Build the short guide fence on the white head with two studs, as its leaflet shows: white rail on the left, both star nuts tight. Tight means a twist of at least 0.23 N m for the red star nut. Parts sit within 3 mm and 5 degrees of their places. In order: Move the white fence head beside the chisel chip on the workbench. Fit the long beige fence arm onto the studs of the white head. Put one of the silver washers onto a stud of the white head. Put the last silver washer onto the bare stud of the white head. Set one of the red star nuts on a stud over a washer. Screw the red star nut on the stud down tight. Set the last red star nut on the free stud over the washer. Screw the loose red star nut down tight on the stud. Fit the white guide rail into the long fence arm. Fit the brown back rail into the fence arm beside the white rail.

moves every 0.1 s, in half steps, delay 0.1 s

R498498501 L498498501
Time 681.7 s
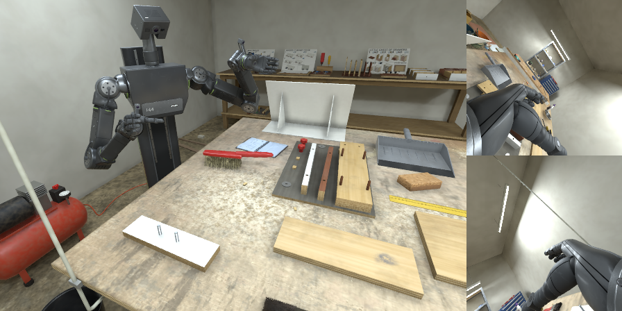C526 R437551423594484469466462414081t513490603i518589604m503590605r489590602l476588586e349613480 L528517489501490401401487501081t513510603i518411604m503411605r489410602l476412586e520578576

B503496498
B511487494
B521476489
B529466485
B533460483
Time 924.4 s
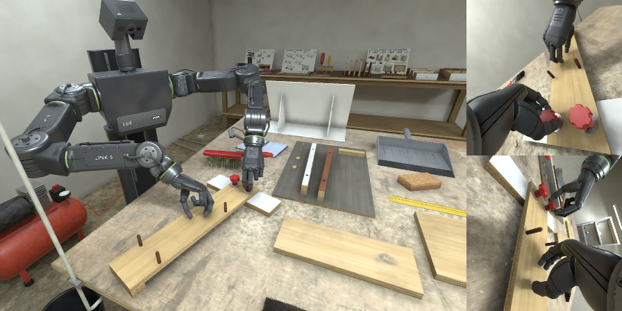C526 R475604378512589456597498523028t512519604i520559606m506560605r492534556l482533550e373561385 L511600409500600500513500599018t520477604i521446605m504447605r492464547l482464543e514536503

hold
hold
Lt489473488
hold
Ri502504500 Lt487473488
hold
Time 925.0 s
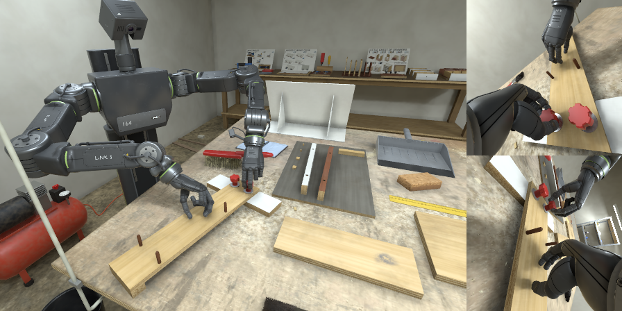C526 R475604378512589456597498523028t512519604i520559606m506560605r492534556l482533550e373561385 L511600409500600500514500599018t519477604i521446605m504447605r492464547l482464543e514536503

L497496499
hold
Lt487472488m501514493
hold
hold
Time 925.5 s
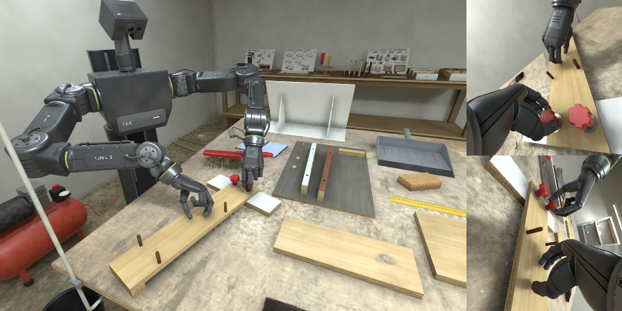C526 R475604377512589456597498523028t512519604i520560605m506560605r492534556l482533550e373561385 L510600409500600500514500599018t518477604i521446605m504446605r492464547l482464543e514536503

hold
Li498513495
Ri502503502 L500498500
hold
hold
Li497511496
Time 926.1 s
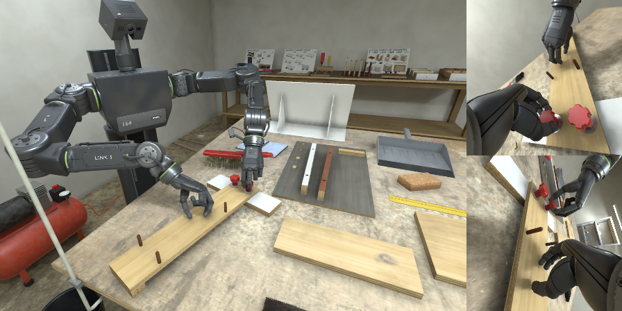C526 R475604377512589456597498523028t512519604i520560605m506560605r492534556l482533550e373561385 L510600409500600500514500599019t516478605i521447605m504446606r492464547l482464543e514536503

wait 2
L500498500500520500500
Ri503503500 L500498500500540500500
L501498502500554500500
L501498502500560500500
L500498500500562500500
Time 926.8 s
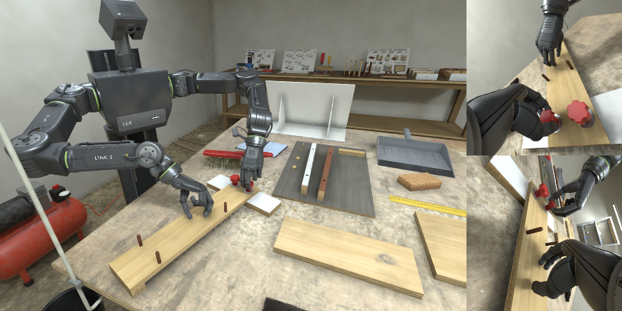C526 R475604377512589456597498523028t512519604i520560605m506560605r492534556l482533550e373561385 L510600409500600500526500596019t516478605i520447605m504446605r492464547l482464543e514540502

L500498500500562500500e487526460
L500498500500562500500
L498498501500558500500
L498498501498542501500
hold
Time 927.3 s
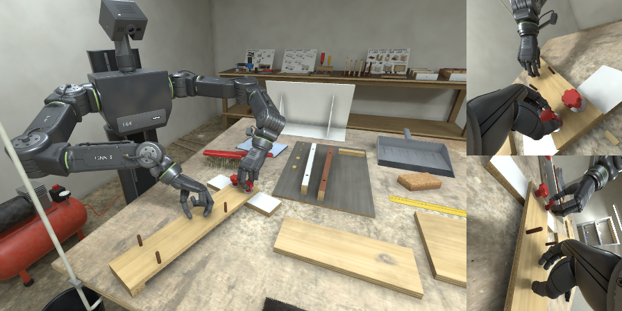C526 R475604377512589456597498523028t512519604i520560605m506560605r492534556l482533550e373561385 L510600409501600500567499574018t520476604i520446605m504446605r492464547l482464543e511546495

L498496501500512500500i498514495
hold
Ri502503501
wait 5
Lt491486496i499507498m501508497
Ri502503502 Lt501500500i500501500m500501500
Lt500501500i500499500m500499500
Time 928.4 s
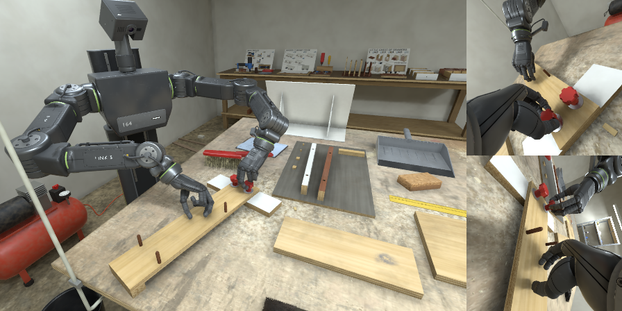C526 R475604377512589456597498523028t512519604i520560605m506560605r492534556l482533550e373561385 L511600409500600500574500568018t521476604i520446605m504446605r492464547l482464543e510547493

Lt498501500i500499500m500498500
Ri502503501 Lt498502500i500498500m500498500
L498500501t498502500i500497500m500498500
Lt495509500i500492500m501492499r500500502l500502502
Lt492512500i500491500m501488499r500501503l500501502
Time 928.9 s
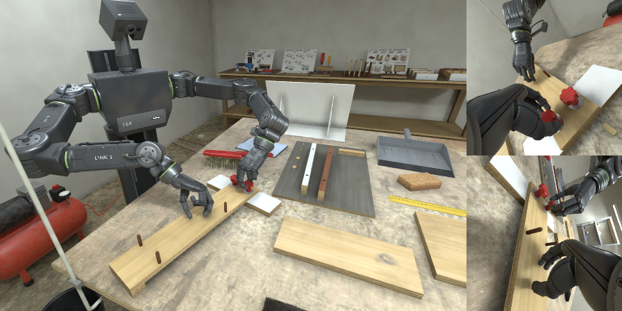C526 R475604378512589456597498523028t512519604i520559606m506560605r492534556l482533550e373561385 L510600409500600500575500567025t522480604i520442605m503442606r492464547l482464543e510547493

Ri502504500 Lt493508500m502491499r500502506l500501503
Lt495503500m501497500r500500504
Lt498499500r500500502l501502503
Ri502503500 Lt499499500r500500502l501501503
Ll501501503
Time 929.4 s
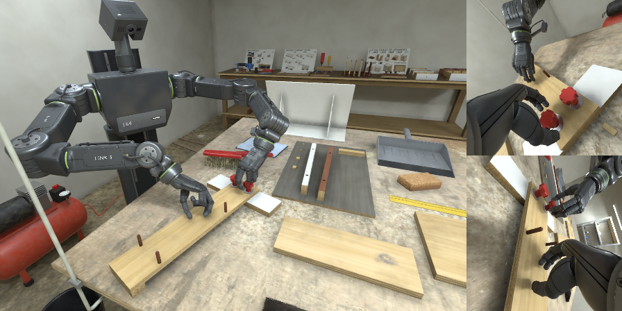C526 R475604377512589456597498523028t512519604i520560605m506560605r492534556l482533550e373561385 L510600409500600500575500567043t513488605i520434605m505433605r492465552l482467547e510547493

hold
Lr500500502
Ll500500501
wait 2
R497502499i502502501 L500468500t500495500i499505500m500505500
R497490499 L501434502
R497474499 L507406505499492503500t500495500i500506500m500505500e504454509
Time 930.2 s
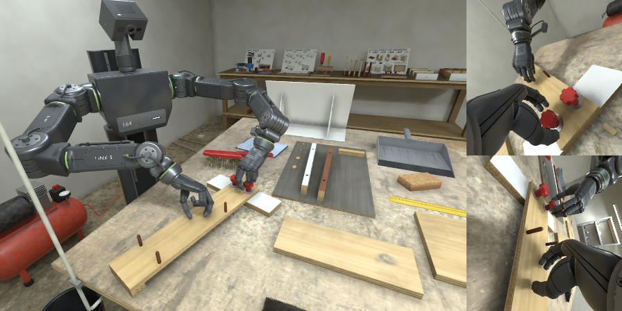C526 R475604377512589456597498523029t512519604i520560605m506560605r492534556l482533550e373561385 L510599409500600500575500567040t513487605i520435606m505434605r492466556l482467550e510546493

R498460501i502502501 L515400513500484504500t500499500i500501500m500501500e506450517
R497446504i499499500 L528426524500472509500t500489498i500506499m500505499r500500499l500500499
R497442504 L537462531499464512500t499498500i500501500m500502500r500501500l500499500
R496440500i498498499 L546486535497458513500t500492498i500504499m500504499r500500499l500500499
R493440499 L549498536498454514500t500503500i500498500m500499500r500500501l500500501
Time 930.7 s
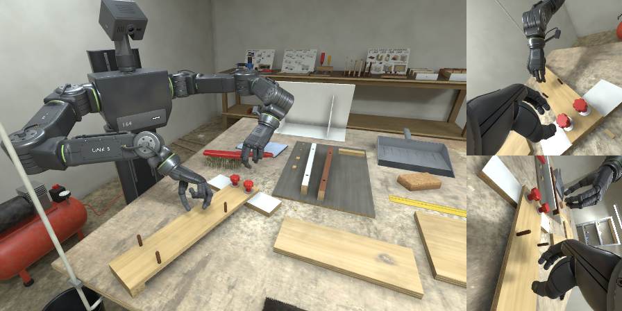C526 R475596377511589456597500523029t512519604i521561606m506560605r492534556l482533550e373557384 L515582412496600499565503576024t513478604i520442605m505441605r492466555l482467550e512538499

R481446498 L547500537496454515500
R469452495500498500500 L546500535496454515500t500504501
R456462493 L546500535497454513500
R449472492500496500500 L546500535497454513500l500500499e508500552
R444478490 L547500537497456513500e506498548
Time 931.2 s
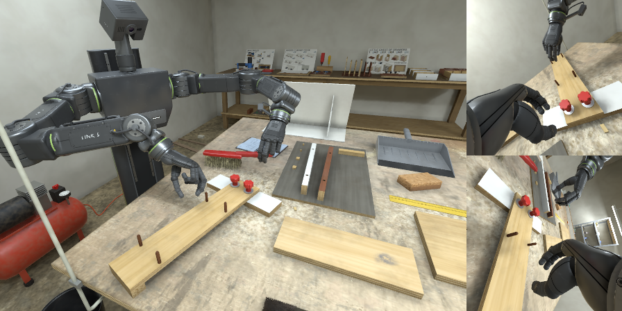C526 R470585376511589456597499524028t512519604i520560605m506560605r492534556l482533550e369552383 L525582419486599494535510593028t513481604i520441605m505440605r492466556l482467551e516540512

R442482491500496500500 L545500538497456513500e505498547
R442484491501496502500 L547500537498454514500e501496544
R442482491501496502500e445492498 L546498535498454514500
R441484489500496500500e446490500 L546500535497454513500
R441482489500496500500 L544498536497454513500
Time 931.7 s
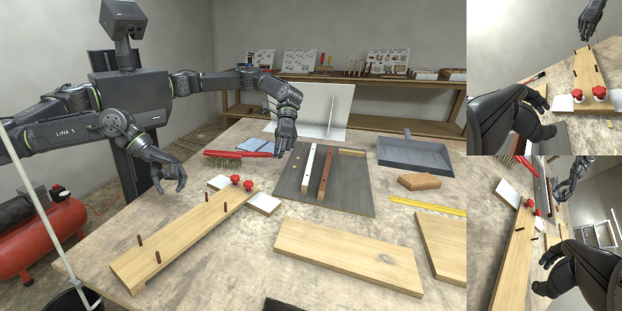C526 R459581374512589456596500526028t512519604i520560605m506560605r492534556l482533550e358550382 L536582426480597487500513599028t513481604i520441605m505440605r492466556l482467550e517539523

R441484489500496500500 L545500538497454513500
R442482491501496502500 L545500538497456513500
R444484490501496502500 L547502537497456513500
R443484488500496500500 L546500535497454513500
R442484491500496500500 L544498536498454514500
